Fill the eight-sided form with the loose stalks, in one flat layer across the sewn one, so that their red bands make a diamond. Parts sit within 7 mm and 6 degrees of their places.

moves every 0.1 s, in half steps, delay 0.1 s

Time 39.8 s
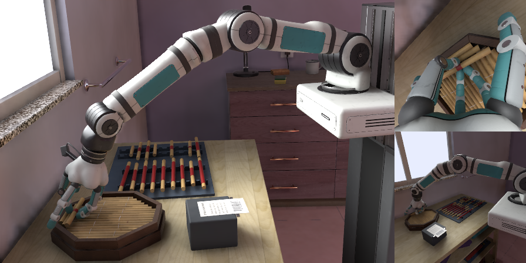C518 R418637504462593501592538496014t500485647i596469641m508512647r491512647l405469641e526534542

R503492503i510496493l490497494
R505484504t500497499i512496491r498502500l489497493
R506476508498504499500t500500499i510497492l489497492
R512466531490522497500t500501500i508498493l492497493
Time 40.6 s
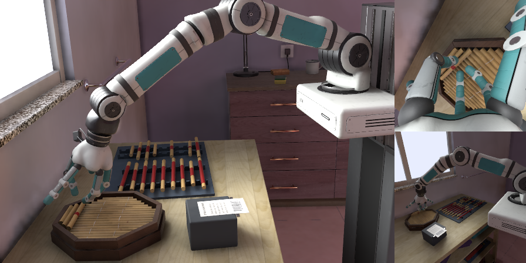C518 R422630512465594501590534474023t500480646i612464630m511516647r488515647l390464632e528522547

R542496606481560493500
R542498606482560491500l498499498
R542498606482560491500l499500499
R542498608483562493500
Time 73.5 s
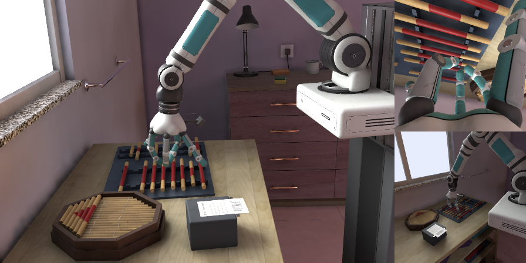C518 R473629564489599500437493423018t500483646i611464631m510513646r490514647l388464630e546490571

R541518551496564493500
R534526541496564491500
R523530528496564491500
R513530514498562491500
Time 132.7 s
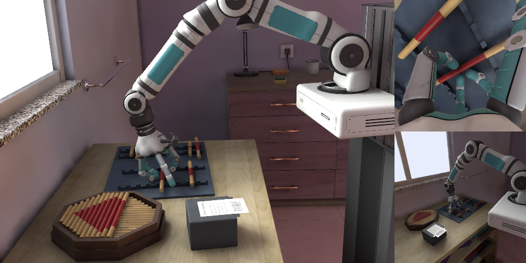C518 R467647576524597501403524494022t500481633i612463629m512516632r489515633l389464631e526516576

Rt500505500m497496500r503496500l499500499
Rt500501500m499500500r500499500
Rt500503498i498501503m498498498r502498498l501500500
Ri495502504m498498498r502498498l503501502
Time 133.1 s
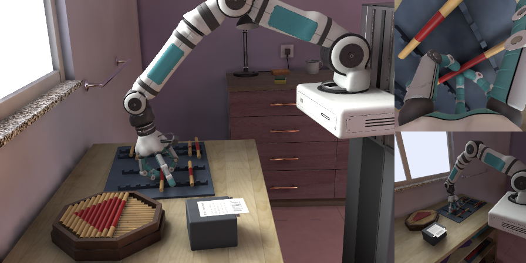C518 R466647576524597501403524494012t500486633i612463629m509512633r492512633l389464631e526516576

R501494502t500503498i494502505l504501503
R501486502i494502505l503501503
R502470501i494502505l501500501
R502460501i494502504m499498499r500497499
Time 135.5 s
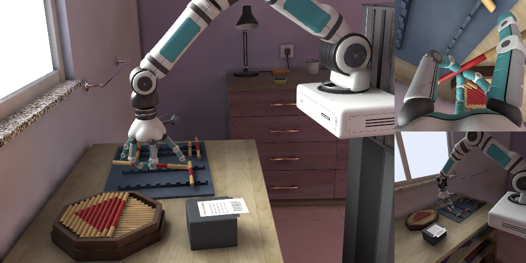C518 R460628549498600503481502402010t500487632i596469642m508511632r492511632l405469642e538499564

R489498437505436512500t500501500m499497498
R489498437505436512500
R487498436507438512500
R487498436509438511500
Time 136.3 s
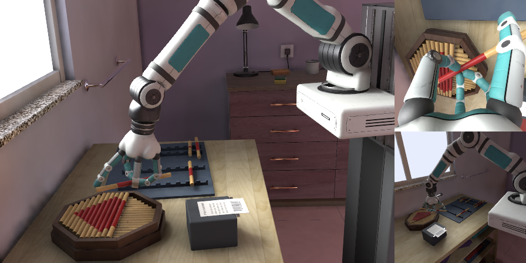C518 R454629521479598503567517427010t500487632i596469642m508511632r492511632l405469642e540502550

R488512440515440513500
R487518444517440513500
R490526455519440512500
R490530470519442512500
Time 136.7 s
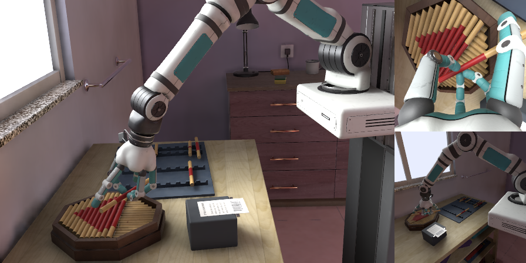C518 R451631509470595502588528461010t500487632i596469642m508511632r492511632l405469642e539507543

R494530486516456509500
R497528495507478504500
R498518499
hold
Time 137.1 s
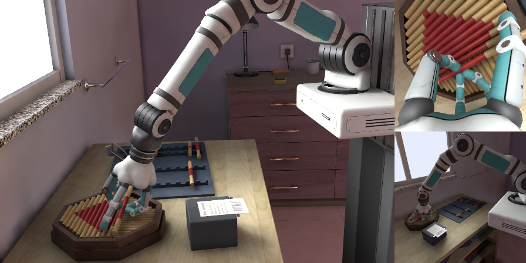C518 R448638503463593502593537500010t500487632i596469642m508511632r492511632l405469642e538512539

hold
hold
R501500502m500499499r500498499
R501502502t500499500m500499500r500499500
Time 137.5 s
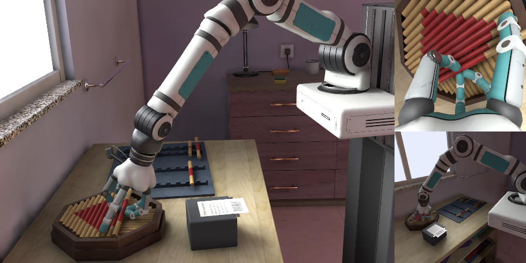C518 R448639503463593502593537500010t500487632i596469642m508511632r492511632l405469642e537512539

R501502502m500501500r500501500
Rt500499500m501501500r499501500
R499500502502500501500t500499500r499502500
Rt500498500m501502500
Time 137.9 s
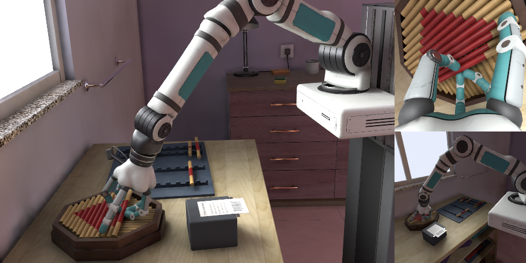C518 R448640503463593501593537500012t500486633i596469642m508512632r492511632l404468641e537513539

R501496502t500496500m502503500r498503500
R504494501m502502500
R504486501t500498500
R505474506500504500500t500501500m500499500r500499500
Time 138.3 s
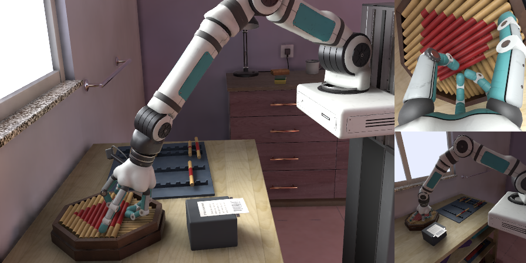C518 R448639503463593502593537500018t500483633i596469642m510514632r491514632l404468641e537512539

R507458525492522500500t500501500i504499498r500499500l497499498
R515448548482542497500i510497493l490497493
R526454576478554498500i512496491l488496491
R534470597476558497500i511496491m500500501l489496492
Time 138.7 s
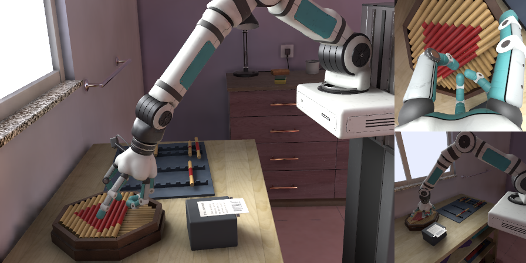C518 R449632508463593502592536483017t500483633i599468640m510513632r490513632l402468640e540506543

R538486607476560495500i508497493l492498494
R537494609478560496500l495498496
R539498609478560496500i503499497l496499497
R539498609478560496500
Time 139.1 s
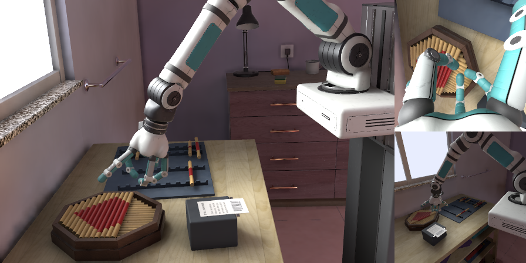C518 R457628529466594501575528440017t500483633i610464631m510513633r490513632l390464632e544496554

R537498610480560496500l498499498
R537498610481560494500i501500500
R537498609481560494500i500500501
R537498609481562494500i501500500l498499498
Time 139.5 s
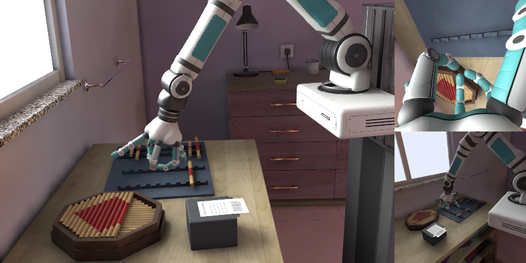C518 R465628552469595501541514410017t500483633i612463629m510513633r490513632l388464630e548489565

R539498609483562495500
R539498611483560495500
R537498609482560497500l499500499
R537498609483562495500
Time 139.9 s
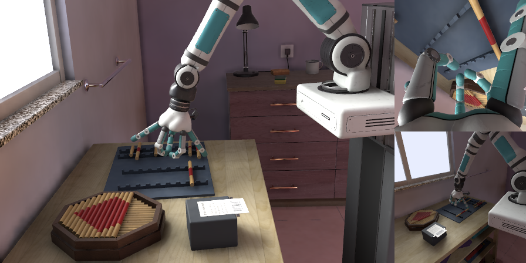C518 R473628576473596500497499400017t500483633i613463629m510513633r490513632l387463629e551486576

R537500609485562496500
R537500609485562496500l498500498
R539498609485562496500
R539498609485562494500
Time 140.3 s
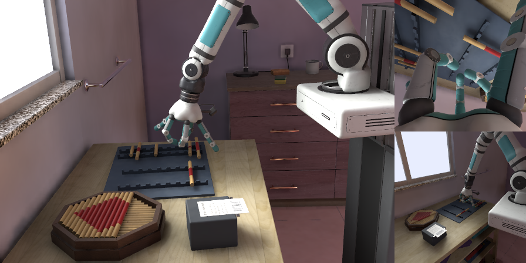C518 R481628599476597499452487413017t500483633i613463629m510513633r490513632l389464631e554484587

R537502609487562494500
R536510606487562494500
R534526597487562494500
R531542582487562494500
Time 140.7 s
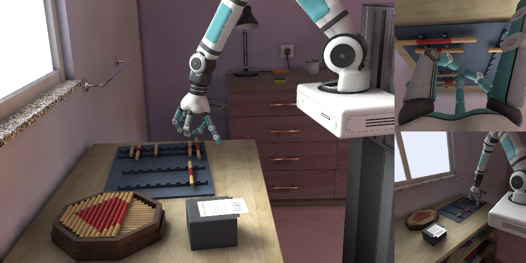C518 R489629622479598499418482445017t500483633i613463629m510513633r490513632l389464631e557485598

R519548551489562495500
R508542521491558495500
R503524503494536498500
hold
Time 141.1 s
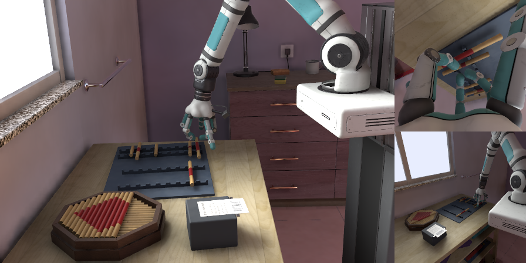C518 R493639634483598498402482489017t500483633i613463629m510513633r490513632l389464631e553491607

R502498499
hold
hold
hold
R501500498
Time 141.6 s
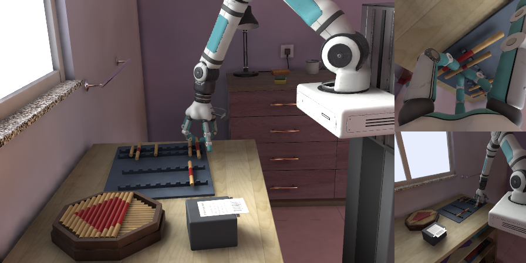C518 R494640634482598499402482494017t500483633i613463629m510513633r490513632l389464631e552492607

R501500496
hold
hold
hold
R502510501
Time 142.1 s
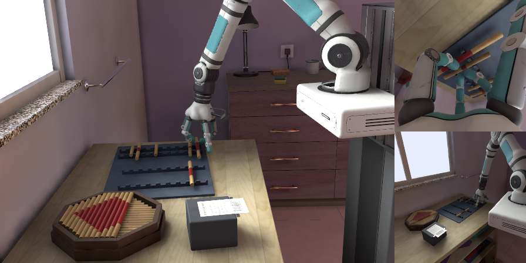C518 R493640633482598499402482494017t500483633i613463629m510513633r490513632l389464631e552492607

R504524501
R504526501
R502520501
R502514499
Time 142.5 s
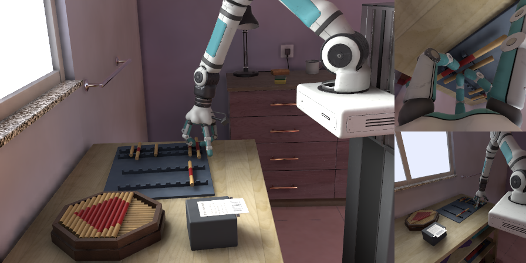C518 R494644633482598499402482494017t500483633i613463629m510513633r490513632l389464631e550494609

R502508499
hold
hold
Rt500502500m499498500r501499500l498499498
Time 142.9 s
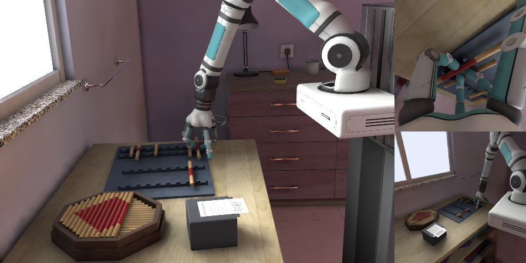C518 R494646633482598499402482494017t500483633i613463629m510513633r490513632l389464631e548496609

Rt500505500m497496500r503496500
Rt500502499i499500501m499498499r501499499l499499499
Rt500501500m499499500r500499500l499499498
Rm498497500r502498500
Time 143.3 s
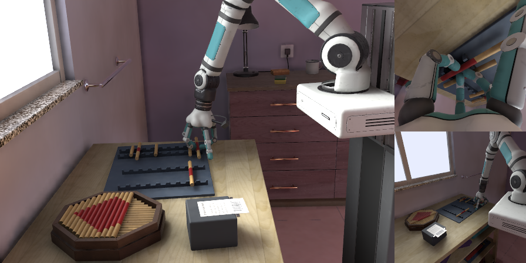C518 R494646633482598499402482494012t500486633i613463629m508511633r492511633l388464630e548496609

R502492501m497496500r502497501l499500499
R502484501r503496500
R502470501m499499499r503496500
R500462500t500501499m499498498r501499498
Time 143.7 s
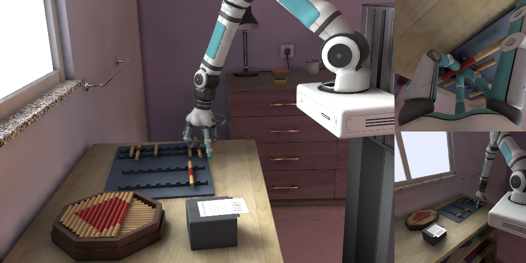C518 R494645633482598499402482494009t500485633i612463630m507509634r493510633l390464632e549495609

R501472498t500503498i499501501m497497497r502498497l499500499
Rt500504497i496502504l502501502
R502498501i494502505l504501504
Ri494502505l504501504
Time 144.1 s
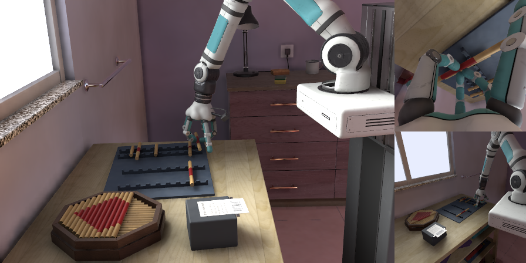C518 R494640633482598499402482494009t500485633i611464631m507509633r493509633l391465633e552492607

Ri495502504m498496497l504501503
Ri494502505
R501486496502488501500
R500464492508462502500i495501503l500500499
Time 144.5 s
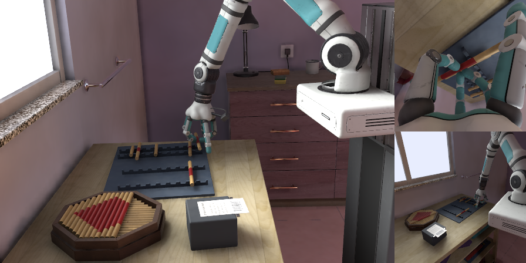C518 R494640633482598499402482494009t500485633i605466636m506509634r493510633l397466638e552492607

R493450473511444505500i500499500
R486450442511438505500
R477460414511438505500i499500500l497499498
R472476401513438506500i500501500
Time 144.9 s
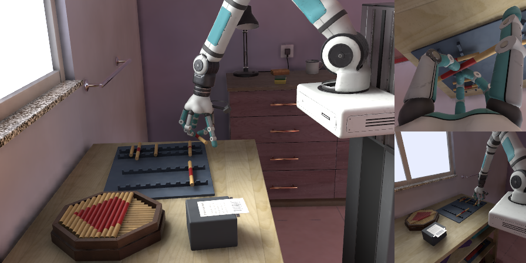C518 R492631627480598498411481459009t500485633i603466638m507509634r493510633l401468640e556486602

R470488396513438506500
R470496394513438506500i498501501r501498499
R468498395513438506500
R470498396513440506500
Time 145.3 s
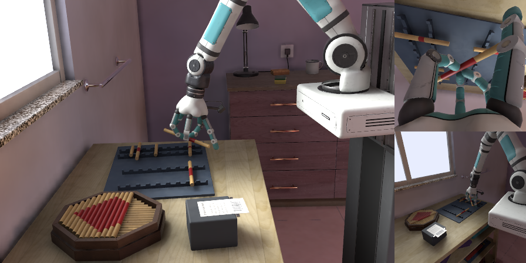C518 R485628605477597499439485422009t500485633i601467639m507509634r493510633l398467638e556484591

R470498396515440506500i497501502
R470498394515438506500
R470498394515438506500
R470498396515440506500
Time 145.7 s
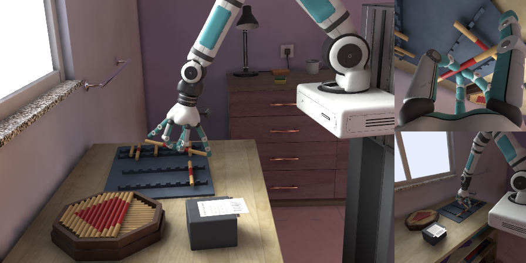C518 R478628582474597498481493402009t500485633i597468641m507509634r493510633l397467638e553484580

R470498396515440506500
R470498396515440506500
R470498396517440507500
R470500396517440507500
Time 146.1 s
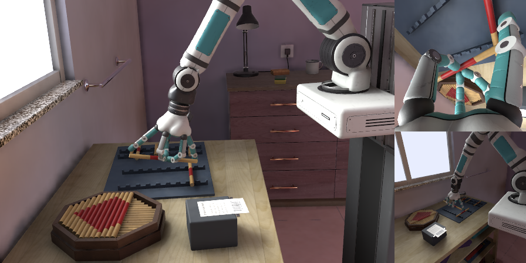C518 R471628560471596498526505404009t500485633i597469642m507509634r493510633l397467638e550487570

R470498396517440507500
R469498397517440507500i499500500m498495496
R469498397519440507500
R470500396519442507500
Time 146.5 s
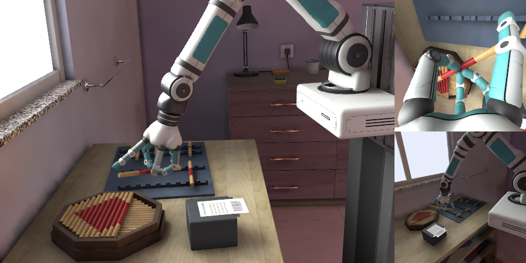C518 R463628537468595497565519426009t500485633i596469642m507509634r493510633l397467638e547491559

R471504398519442507500
R469510399521440508500
R471522413521442508500
R474536432521444508500
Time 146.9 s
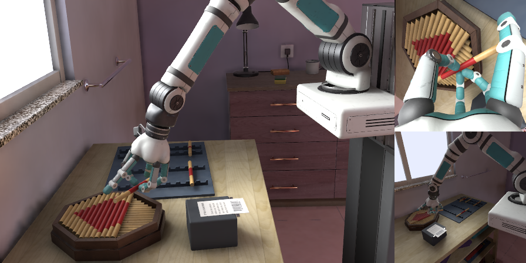C518 R456630514465593497588532465009t500485633i595469642m507509634r493509633l397467638e544499548

R482540460515458506500
R492532483506480502500
R498516499
R501506504
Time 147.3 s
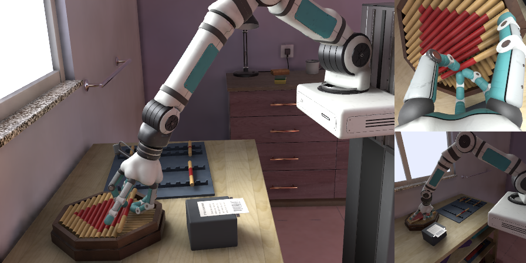C518 R452637504463593496593537496009t500485633i595469642m507509634r493509633l397467638e540508542

R501498502499500502500
R501498502
hold
hold
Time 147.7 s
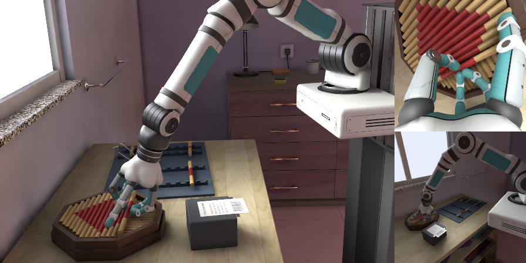C518 R452638504462593496593537497009t500485633i596469642m507509634r493509633l397467638e539508541

hold
hold
R501496504
hold
